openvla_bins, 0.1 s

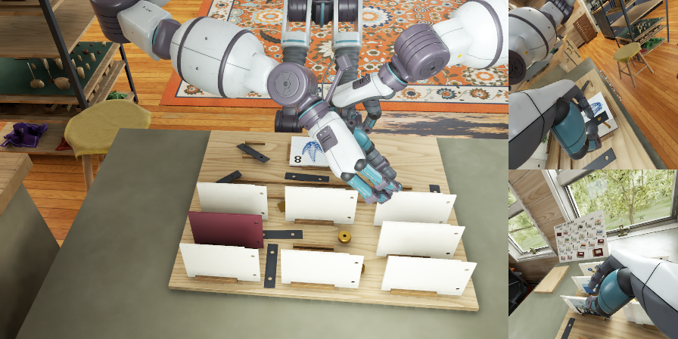R 250 19 860, 80 48 36, -11 71 -70, 15, tips 21 40 153, 30 77 154, 6 76 154. L 213 -84 1072, 1 75 67, 100 6 -8, 6, tips 24 -39 133, 27 -74 136, 9 -55 79. Base. Camera 772, -5 -71 -70

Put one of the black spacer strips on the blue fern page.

129 132 131 128 128 128 36 128 127 128 128 128 128 128 129 128 128 130 130 128 128 128 0 128 128 128 128 128 128 128 128 128 128 128 128
